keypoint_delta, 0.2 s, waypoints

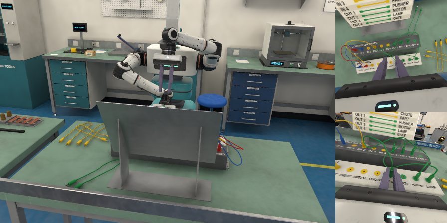R -29 651 1281, -15 42 -89, -99 0 17, 13. L -3 412 1233, -7 95 -31, -98 -1 18, 30. Base. Camera 725, 1 39 92, 100 -3 0

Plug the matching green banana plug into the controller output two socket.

R500510499488503504512503500 L500501499500500500500500500 B500500500
